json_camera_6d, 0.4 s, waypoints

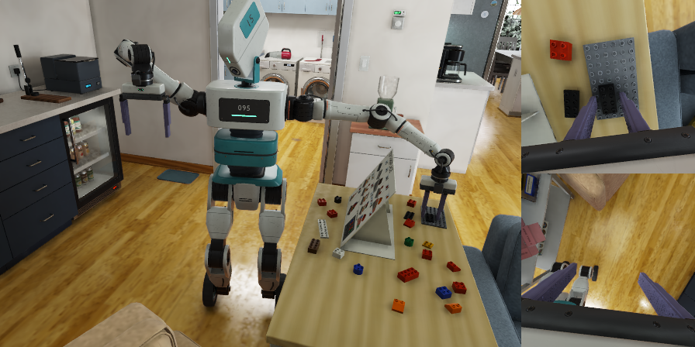R -389 -143 1302, -3 91 41, -100 -6 6, 128. L 709 174 1574, -3 91 41, 94 17 -30, 47. Base. Camera 812, 3 -91 -41
{"right": {"position": [-0.389, -0.143, 1.302], "rotation": [-0.082, 0.409, -0.909, -0.996, -0.060, 0.063], "gripper": 0.128}, "left": {"position": [0.709, 0.174, 1.574], "rotation": [0.343, -0.377, 0.860, 0.939, 0.165, -0.302], "gripper": 0.047}, "base": [0.000, 0.000, 0.000]}

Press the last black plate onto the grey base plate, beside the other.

{"right": {"position": [-0.389, -0.143, 1.303], "rotation": [-0.082, 0.409, -0.909, -0.996, -0.060, 0.063], "gripper": 0.128}, "left": {"position": [0.681, 0.148, 1.573], "rotation": [0.344, -0.378, 0.860, 0.938, 0.166, -0.303], "gripper": 0.047}, "base": [0.000, 0.000, 0.000]}
